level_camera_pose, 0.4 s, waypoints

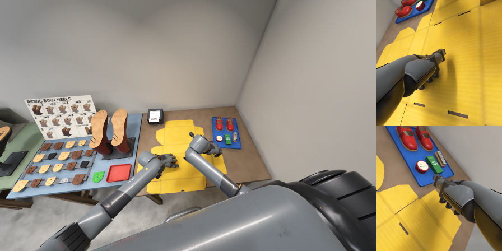R 119 711 342, -11 99 -5, 91 12 39, 0, tips 67 95 79, 27 81 105, 6 85 111, -16 79 106. L -138 796 293, -12 99 -9, -74 -15 -66, 0, tips 67 -95 79, 27 -81 105, 6 -85 111, -16 -79 106. Base. Head -17 52. Camera 805, 0 78 62, 100 0 0
R530678335489599495591512539000t500500500i500500500m500500500r500500500 L466699323488599491426485434000t500500500i500500500m500500500r500500500 B500500500 E500500

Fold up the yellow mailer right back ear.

R532693354499600500594501534000r500499500 L465702322485598487427480435000m500489506 E501500
